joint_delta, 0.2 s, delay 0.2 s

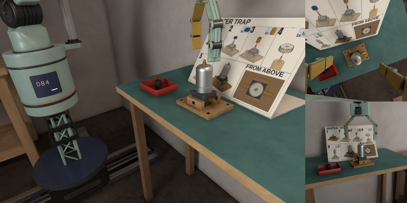R joints -30 46 85 0 49 149, 799 441 183, 0 0 -100, 87 -49 0, 176. Torso joints 162. Camera 1244 -16 330, -78 45 -43, 53 84 -9

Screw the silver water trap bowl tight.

R499433548500523501500
